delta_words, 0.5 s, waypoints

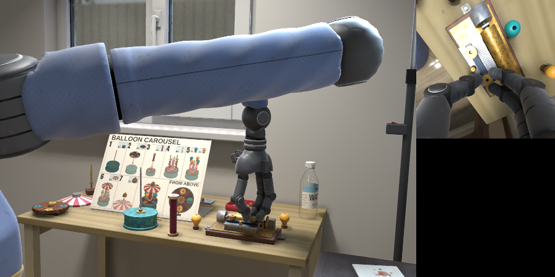R 126 375 1251, -1 100 1, 80 0 60, 8, tips 0 -17 176, 15 14 177, -15 15 177. Camera 446, 0 14 99, 100 -2 0

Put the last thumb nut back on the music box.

R right 1 down 1 near 1 cw 2 close 8t500502500i500499500m500498500
